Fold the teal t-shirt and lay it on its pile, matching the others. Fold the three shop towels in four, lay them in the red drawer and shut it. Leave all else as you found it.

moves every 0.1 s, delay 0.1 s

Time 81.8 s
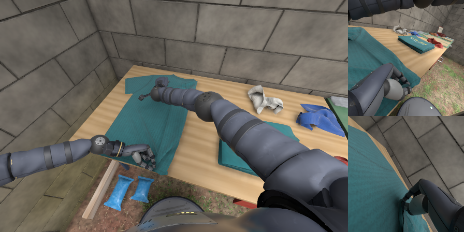C552 R483642415526583550479455587000t515538624i516555625m507544567r490541560l478541553e528578318 L477642292554562443428500431000t515463624i517446625m506456567r490458560l478459553e375580261 E490552

Rt500483500i499510500m500500502r500500502 Lt500509500i499490499m500501504r500501503l500500502
Rt501486500i500502500m500500502r500499503 Li500498500l500500502
Rt502487500m500500502r500500502 Li500501501m500499502
Rt502489501m500500502r500500502
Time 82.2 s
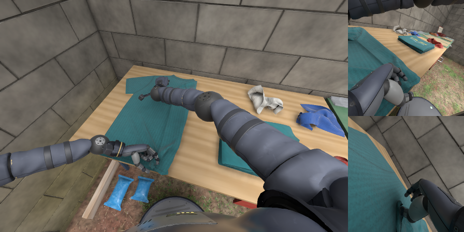C552 R483641416526583550479454586018t514525623i515572625m507544572r490540564l479539559e528578318 L477642292554562443428500431020t515477624i515428625m506457573r490460566l478460557e375580261 E490552

Rt502490502i500499500 Lt500499500l500500501
hold
Rt503491502
R500502499t503491502 L499499501l501501501
R499499500t503491502 L497497501
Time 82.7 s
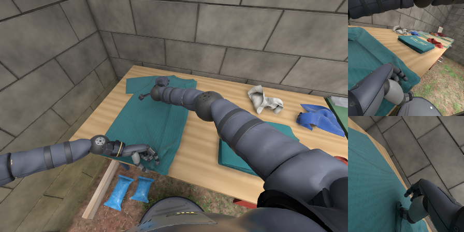C552 R483641416526583550479454586020t514523623i515571625m507543574r490540566l479539559e528578318 L477642292554562443428500431018t515477624i515429626m506457574r490460566l478460559e375580261 E490552

R498497500t503492502 L496495501
R497495500e503501500 L496494501
R498496500t503496501 L497495501
R500498500t502499501
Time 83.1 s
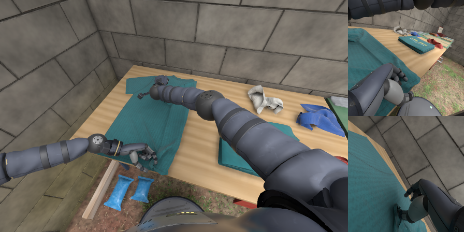C553 R483639415526583550479455587026t516516625i515571625m507543574r490540566l479539559e528577318 L475640293554562443428500431018t515477624i515429626m506457574r490460566l479461560e374579260 E490552

Rt501501501
Rt500503500 L500500500
Rt500504500
R500499500t499504499 L499500500
R501494498499500500500t499504499 L496495502502498501500
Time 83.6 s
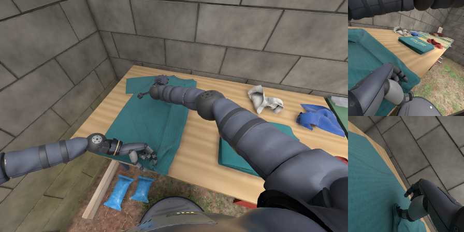C553 R483639415526583550479455587023t517520626i515571625m507543574r490540566l479539559e529577318 L475640293554562443428500431018t515477624i515429626m506457574r490460566l479461560e374579260 E490552

R504487496497500501500t499503499 L492489504504497504500
R507478493494499503500t499502499e528475515 L487482506506495507500
R509472490492499503500e531467515 L484477509508493509500
R511472487492500503500 L483476510509492510500e488462492
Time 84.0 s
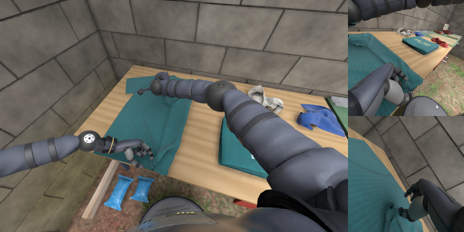C553 R484632413524586545479459589019t516523624i515571625m507543574r490540566l479539559e536571322 L470634295553570451432500426018t515477624i515429626m506457574r490460566l479461560e371572258 E490552

R512475484492500504500 L482477511509492510500e491464492
R513478484492499504500 L481479512507492510500
R514481483493500503500 L482482512505493509500
R516483481494500502500 L482483513504493509500
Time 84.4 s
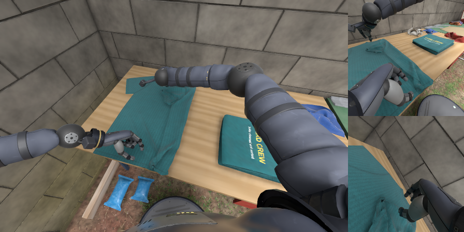C553 R489622406519592535481469593019t515524624i515571625m507543574r490540566l479539559e550560326 L462625301546582467442500419018t515477624i515429626m506457574r490460566l479461560e367558254 E490552

R517484480494500503500 L481484514503493508500
R518484479495500503500 L482483515503494508500
R519485477495500502500 L482484515503494508500
R520485476495500502500 L483484516503493508500
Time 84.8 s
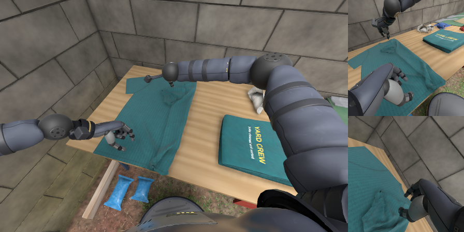C553 R497615396515595528482475595019t515524624i515571625m507543574r490540566l479539559e564553326 L454618308538589475451497413018t515477624i515429626m506457574r490460566l479461560e365551249 E490552

R521485475495501503500 L483485517503493508500
R523487473494501503500 L483485517503494508500
R524487472494500502500 L483485518503494508500
R526488471495500502500 L483486519503493508500
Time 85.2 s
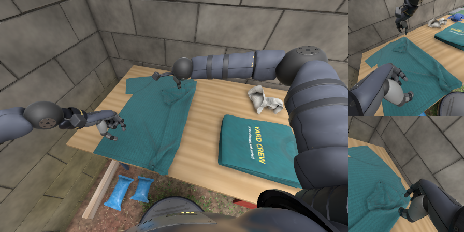C553 R507609384511597520483482597019t515524624i515571625m507543574r490540566l479539559e578547323 L445612315530594483460496408018t515477624i515429626m506457574r490460566l479461560e365547248 E490552

R527489469495500503500 L483487519503493508500
R528490467495500503500 L483488519503493507500e502488503
R529490467495500502500e536500480 L483488520503493508500e503489506
R530492465494500502500 L484489521503494508500e503491507
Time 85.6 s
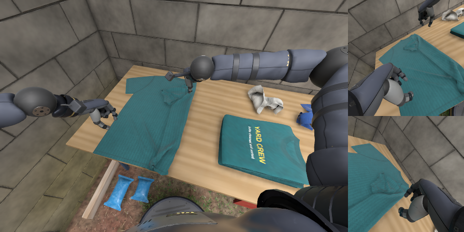C553 R518603370507599514484488598019t515524624i515571625m507543574r490540566l479539559e594544316 L437606324520597490471496404018t515477624i515429626m506457574r490460566l479461560e365543248 E490552

R531493464494500503500 L484490521503494508500e504493509
R533494463495500503500 L483491522503493508500e504494509
R534495461495500502500 L484492522503493508500e505493511
R532497463495501502500 L486493521503494507500
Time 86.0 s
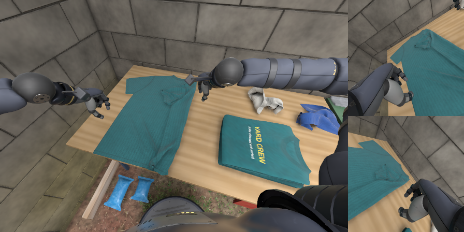C553 R532600353503600506484494599019t515524624i515571625m507543574r490540566l479539559e610544304 L430602334509599496481498402018t515477624i515429626m506457574r490460566l479461560e367540252 E490552

R529498468496501502500 L488494519503495506500
R522500475496500501500 L490497515502496505500
R515500482 L493498510501497503500
R508500491 L496499505501498502500
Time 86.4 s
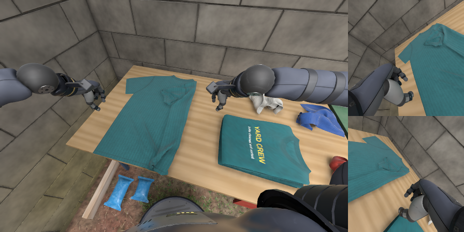C552 R543600340500600501485499599019t515524624i515571625m507543574r490540566l479539559e623546290 L424600342501600500488500401018t515477624i515429626m506457574r490460566l479461560e369538257 E490552

R502500497499500500500
hold
hold
L500500500
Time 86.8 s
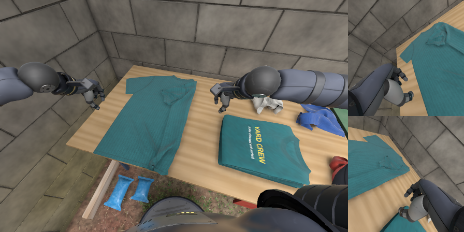C553 R545600339500600500485500599019t515524624i515571625m507543574r490540566l479539559e625547287 L424600343500600500490500401018t515477624i515429626m506457574r490460566l479461560e369538257 E490552

B500500497
B500500491
B499500484
B499500477
R502500500 L501500500 B499500470
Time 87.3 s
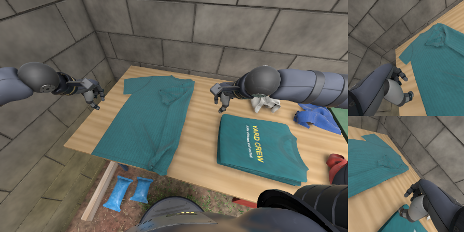C553 R545600339500600500485500599019t515524624i515571625m507543574r490540566l479539559e625547287 L424600343500600500490500401018t515477624i515429626m506457574r490460566l479461560e369538257 E490552

B499500463
L501500501 B499500458
B499500452
B498500447
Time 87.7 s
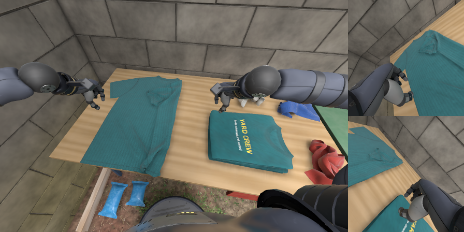C553 R545600339500600500485500599019t515524624i515571625m507543574r490540566l479539559e625547287 L424600343500600500490500401018t515477624i515429626m506457574r490460566l479461560e369538258 E490552

R501500499 L501500500500501500500 B498500442
B498500437
B498500432
B497500429
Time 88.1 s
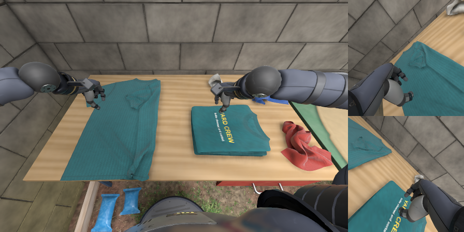C552 R545600339500600500485500599019t515524624i515571625m507543574r490540566l479539559e625547286 L424600343500600500489500401018t515477624i515429626m506457574r490460566l479461560e369538258 E490552

B497500426
B497500422
L501499499 B498500420
L501499500 B498500418
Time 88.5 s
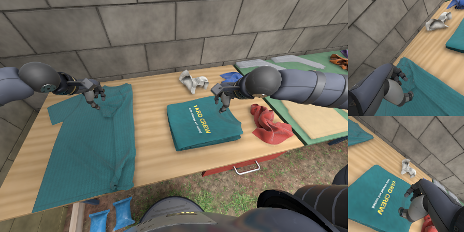C553 R545600339500600500485500599019t515524624i515571625m507543574r490540566l479539559e625547286 L424600343500600500489500401018t515477624i515429626m506457574r490460566l479461560e369538258 E490552

B497500417
B497500417
R501499499 B497500417
B497500417
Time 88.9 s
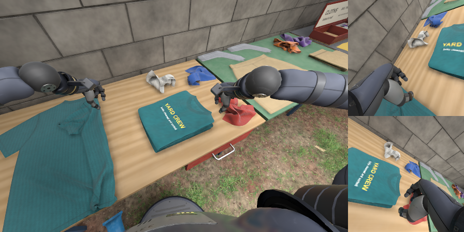C553 R545600339500600500485500599019t515524624i515571625m507543574r490540566l479539559e625547286 L424600343500600500489500401018t515477624i515429626m506457574r490460566l479461560e369537258 E490552

B497500418
B497500420
B498500422
B498500424
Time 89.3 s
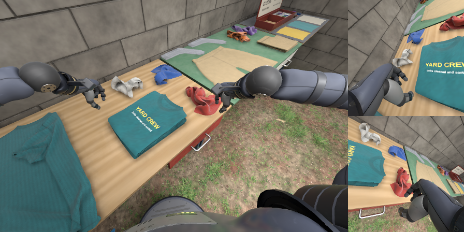C553 R545600339500600500485500599019t515524624i515571625m507543574r490540566l479539559e625547286 L424600343500600500489500401018t515477624i515429626m506457574r490460566l479461560e369537258 E490552

B497500428
B497500432
B498500437
R499500499 L499500499 B498500442
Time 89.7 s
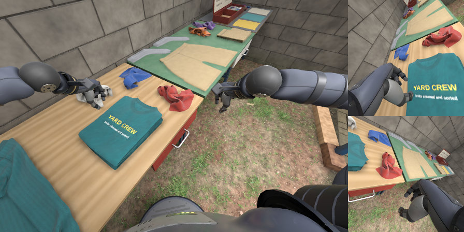C553 R545600339500600500485500599019t515524624i515571625m507543574r490540566l479539559e625547286 L424600343500600500489500401018t515477624i515429626m506457574r490460566l479461560e369537258 E490552

B498500447
R499500500 B498500452
B499500457
B499500464
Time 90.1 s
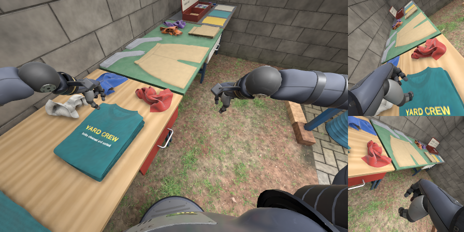C553 R545600339500600500485500599019t515524624i515571625m507543574r490540566l479539559e625547286 L424600343500600500489500401018t515477624i515429626m506457574r490460566l479461560e369538258 E490552

L499500500 B499500471
R499500500 B499500477
B499500483
R498499500 L499500499500499500500 B500500490
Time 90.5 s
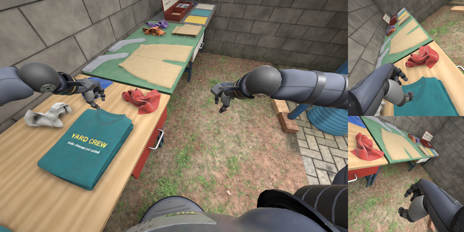C553 R545600339500600500485500599019t515524624i515571625m507543574r490540566l479539559e625547286 L424600343500600500489500401018t515477624i515429626m506457574r490460566l479461560e369538258 E490552

B498500497
L499500500 B489500500
B474500501
R501498496 B459500500
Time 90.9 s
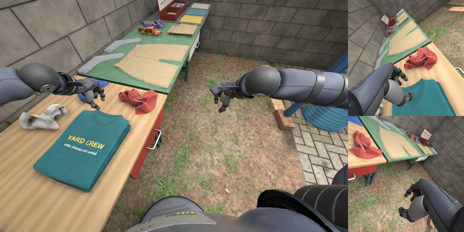C553 R545600338500600499485501599019t515524624i515571625m507543574r490540566l479539559e625547285 L424600342500600500490500401018t515477624i515429626m506457574r490460566l479461560e369537256 E490552

B450500499
B447500498
B450500498
B458500499
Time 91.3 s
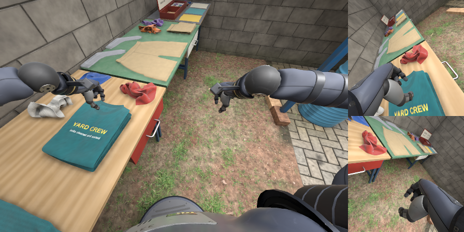C552 R545599339500600500485500599019t515524624i515571625m507543574r490540566l479539559e625547288 L423599343500600500490500401018t515477624i515429626m506457574r490460566l479461560e369538259 E490552

B471500499
B487500500
B498500504
B501500513
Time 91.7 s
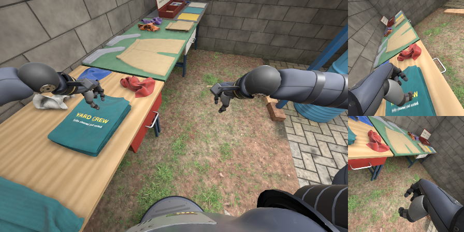C552 R545599339500600501485499599019t515524624i515571625m507543574r490540566l479539559e625547288 L423599343500600501490501401018t515477624i515429626m506457574r490460566l479461560e369538259 E490552

B501500525
R498499499 B500500535
L498498496 B499500543
B498500550
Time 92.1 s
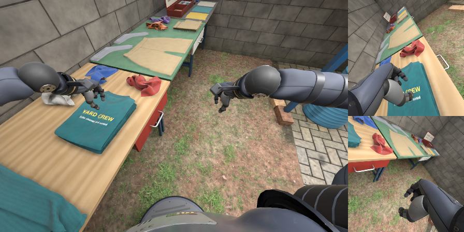C553 R544600339500600500485500599019t515524624i515571625m507543574r490540566l479539559e625547287 L423600343500600500490500401018t515477624i515429626m506457574r490460566l479461560e369538257 E490552

B498500557
B498500563
B498500569
R499499499 L499500499 B498500573
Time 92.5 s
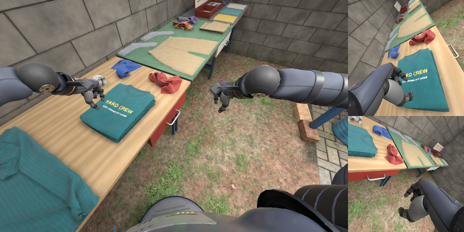C553 R544600339500600500485500599019t515524624i515571625m507543574r490540566l479539559e625547287 L423600342500600500490500401018t515477624i515429626m506457574r490460566l479461560e369538257 E490552

B498500576
R499500500 B498500578
B498500580
B498500579
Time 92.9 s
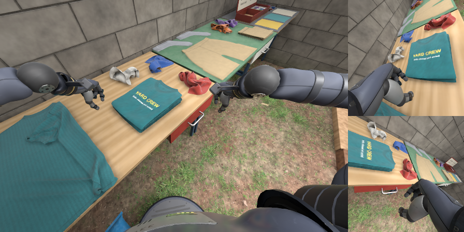C553 R544600339500600500485500599019t515524624i515571625m507543574r490540566l479539559e625547287 L423600342500600500490500401018t515477624i515429626m506457574r490460566l479461560e369538257 E490552

L499500499 B498500577
B499500575
B499500571
B498500565
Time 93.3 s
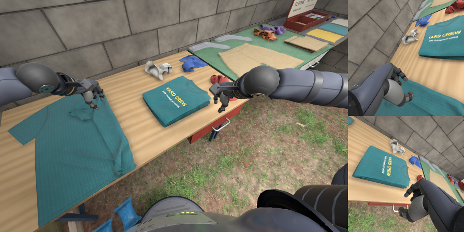C552 R544600339500600500485500599019t515524624i515571625m507543574r490540566l479539559e625547287 L423600342500600500490500401018t515477624i515429626m506457574r490460566l479461560e369538257 E490552

L501499500 B498500559
R501499499 B499500552
L501499500 B499500544
R501500500 L501500501 B499500535
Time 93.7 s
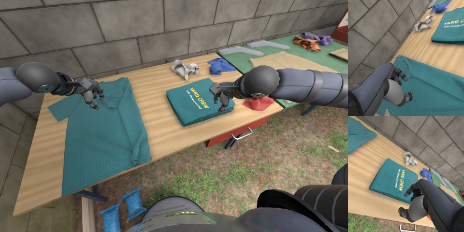C552 R544600339500600500485500599019t515524624i515571625m507543574r490540566l479539559e625547288 L423600342500600500490500401018t515477624i515429626m506457574r490460566l479461560e369538257 E490552

B499500526
L501500500 B500500516
R502500499 L502500501 B500500507
hold
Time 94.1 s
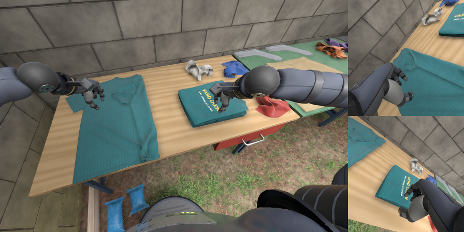C552 R544600339500600500485500599019t515524624i515571625m507543574r490540566l479539559e625547287 L423600343500600500490500401018t515477624i515429626m506457574r490460566l479461560e369538257 E490552

hold
hold
hold
E501500
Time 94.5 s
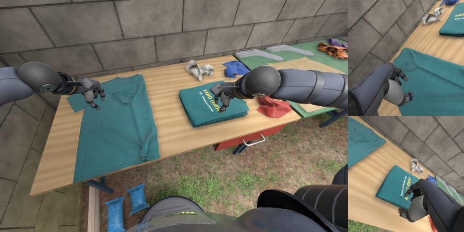C553 R545600339500600500485500599019t515524624i515571625m507543574r490540566l479539559e625547287 L424600343500600500490500401018t515477624i515429626m506457574r490460566l479461560e369538257 E490552

E516499
E544496
E573494
E587493
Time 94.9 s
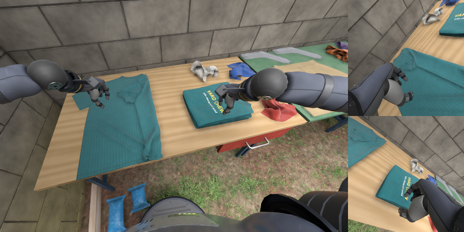C552 R552600336500600500491500600019t515524624i515571625m507543574r490540566l479539559e628547278 L431600347500600500483500401018t515477624i515429626m506457574r490460566l479461560e371538266 E494552

E579494
E553496
hold
hold
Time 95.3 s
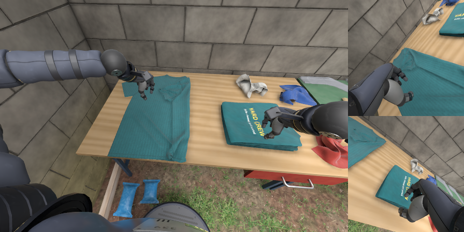C551 R584600312500600500524500597019t515524624i515571625m507543574r490540566l479539559e638548233 L474600363500600500452500412018t515477624i515429626m506457574r490460566l479461560e391538306 E513550

hold
hold
hold
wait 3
R500499500e500503500 L500499500e500502499
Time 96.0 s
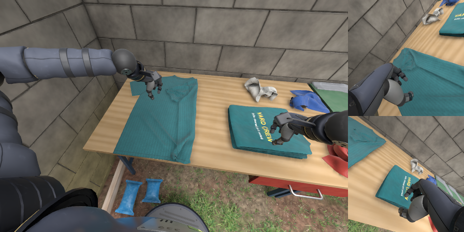C551 R587600309500600500528500596019t515524624i515571625m507543574r490540566l479539559e638548228 L479600364500600500448500414018t515477624i515429626m506457574r490460566l479461560e393538310 E515550

Re500505500 Le500505499
Re500507499 Le499507499
Re500508499 Le499507498
Re500510500 Le499509498
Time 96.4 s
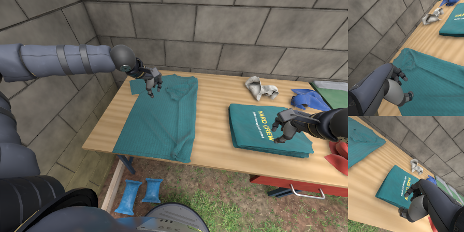C551 R587597309500600500528500596019t515524624i515571625m507543574r490540566l479539559e638546228 L479597364500600500448500414018t515477624i515429626m506457574r490460566l479461560e393537309 E515550

Re500511500 Le500510498
Re499512500 L500499500e500511498
Re499514500 Le500513498
Re499514501 Le500513498
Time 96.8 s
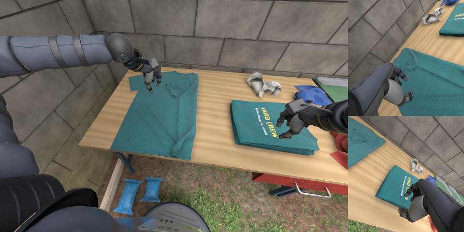C551 R587589309500600500528500596019t515524624i515571625m507543574r490540566l479539559e637543228 L479589364500600500448500414018t515477624i515429626m506457574r490460566l479461560e393534308 E515550

R500499500e499514501 Le500513498
Re499514501 Le501514498
Re499514502 Le501514498
Re499514502 Le501514499
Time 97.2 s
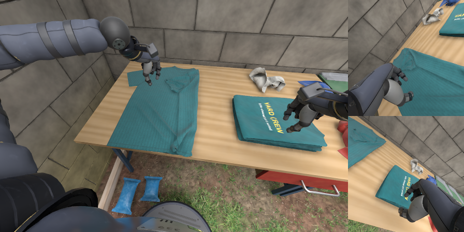C551 R587580309500600500528500596019t515524624i515571625m507543574r490540566l479539559e637541228 L479580364500600500448500414018t515477624i515429626m506457574r490460566l479461560e393530308 E515550

Re499513502 Le501513499
Re499512502 Le502512499
Re498512502 Le502512499
Re499511502 L500500500e502511499
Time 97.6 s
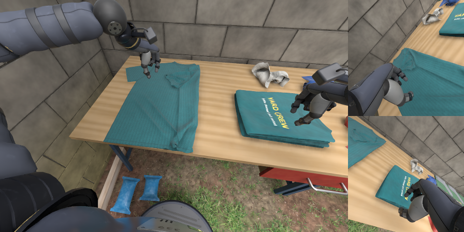C551 R587572309500600500528500596019t515524624i515571625m507543574r490540566l479539559e637538229 L479572364500600500448500414018t515477624i515429626m506457574r490460566l479461560e394528307 E515550

R500500500e499509502 Le501510499
Re499507502 Le501507499
R500501500e499506501 Le501506499
Re500504500 L500501500
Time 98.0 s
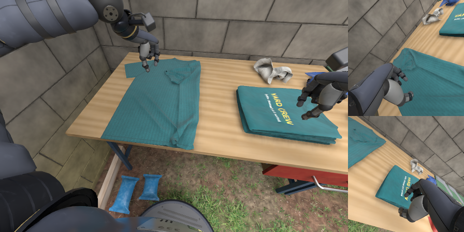C551 R587565309500600500528500596019t515524624i515571625m507543574r490540566l479539559e636536230 L479565364500600500448500414018t515477624i515429626m506457574r490460566l479461560e394526307 E515550

hold
hold
hold
R490501502500498501500t500499500 L492501507500497499500t500501501i500501500
R479501505500495502500t500504499i500496499r500500499 L483502515500493497500t500496500i500506499m500500499r500500499l500500499
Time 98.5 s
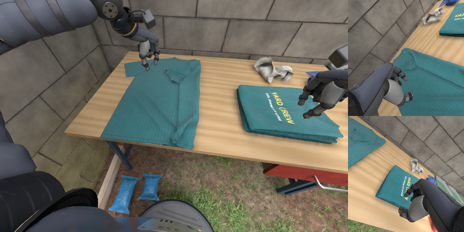C551 R587565309500600500528500596019t515524624i515571625m507543574r490540566l479539559e636536230 L479565364500600500448500414018t515477624i515429626m506457574r490460566l479461560e395526307 E515550

R468500508499492503500t500499500i500501500r499500500 L474504524500490495500t500499500i500501500m499500500r500499500l500499500
R459500509499490504500t500504499i500496499r500500499 L468505530500487493500m499500500l500500501
R456501509500489504500t500508499i501492499m500500497r500500497l500500497 L466505532500486493500m500500501r500500501l500500501
R456502509500489505500t501513497i502487497 L467505532500486493500
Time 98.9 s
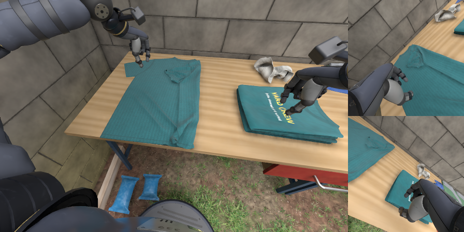C551 R574565312496600499517502599017t515525624i515569625m507543574r490540566l479539559e634533239 L469566374507600500462503408016t515475624i515431625m506457574r490459566l479461560e391530304 E515550

R457503508499489505500t499496501i499504501m500500501r500500501l500500501 L469505531500485493500
R457503508499489505500t499492502l500500502e487492527 L470506530500485493500e497504497
R457503508500489505500 L471507529501486494500
R458503507500489504500 L471507528501486494500
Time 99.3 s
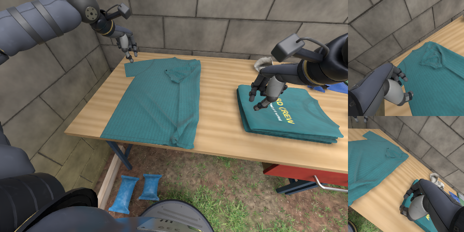C551 R554566316490599496500504600013t515527624i515567625m507543574r490540565l479539559e628530251 L455568388518598503483505402017t515476624i515430626m506457575r490460567l479461560e388533303 E515550

R458503506500489504500 L473508528500485493500
R458504506500489505500 L475508528500485493500
R458505506499489505500 L477508526501486494500
R459505505499489505500e481501526 L479508525501486494500
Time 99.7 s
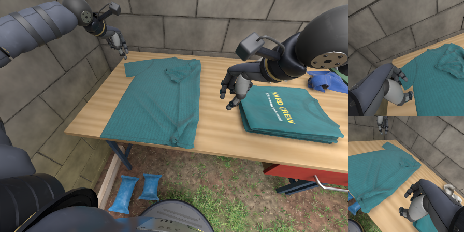C551 R535567318484599494483503598018t515524624i515570625m507544574r490540566l479540559e621529264 L443571400527596507506506400017t515476624i515430626m506457575r490460567l479461560e389536304 E515550

R459505505500489505500e480501524 L480508524500486493500
R459505505500489505500 L482509524500486493500
R459505504500489505500 L484510523500485494500
R460505504500489505500 L486509522501485494500e510500510
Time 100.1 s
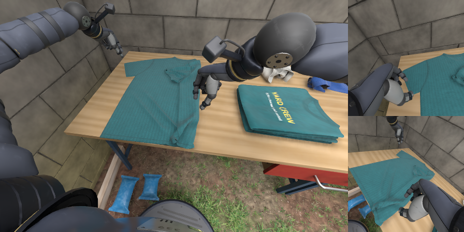C551 R516569321479597489466503594018t515524624i515570625m507544574r490540566l479540559e611530276 L435575412534593514528504404017t515476624i515430626m506457575r490460567l479461560e391538308 E515550

R460506504500489505500 L488509521501486493500e510501509
R460506503499490505500 L489509520501486493500e511503510
R460507503499491504500 L491511519501488494500e512504511
R461508503499493503500 L493511519502491495500
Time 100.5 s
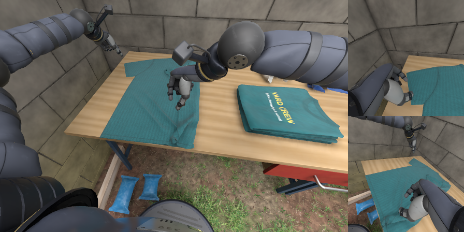C551 R498572322474595484451501587018t515524624i515570625m507544574r490540566l479540559e600534286 L429579421540589523548501412017t515476624i515430626m506457575r490460567l479461560e396539312 E515550

R461510502499495502500 L493511519504492496500
R460512501499495502500 L494511518504493496500
R460514501499495502500 L494512517504493496500
R461517500499495502500 L494513517504493496500
